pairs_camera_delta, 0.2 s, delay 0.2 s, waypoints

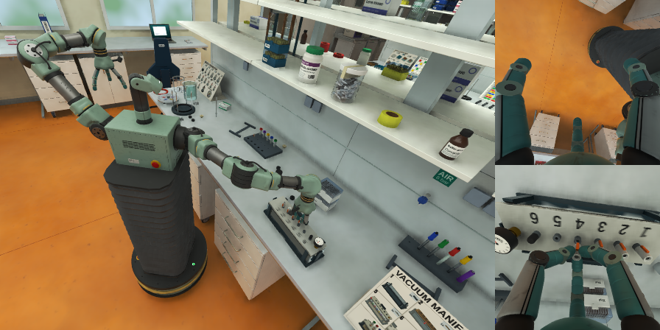R 257 256 1072, -1 75 66, -12 -66 74, 7, tips 0 -12 146, 10 5 145, -10 5 145. L -757 -444 1232, -11 76 64, 99 14 0, 142, tips 0 82 147, 71 -41 147, -71 -41 147. Base. Camera 1903, 11 -76 -64

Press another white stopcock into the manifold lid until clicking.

R: position x=-2 y=+11 z=+10 rotation rx=+0.0 ry=+0.2 rz=+0.1 grip=+11 thumb thumb_x=+0 thumb_y=+24 thumb_z=-16 index index_x=-22 index_y=-18 index_z=-19 middle middle_x=+22 middle_y=-18 middle_z=-19 | L: position x=+0 y=+0 z=+0 rotation rx=+0.0 ry=+0.0 rz=+0.0 | base forward=+1 left=+0 turn_left=+0.0
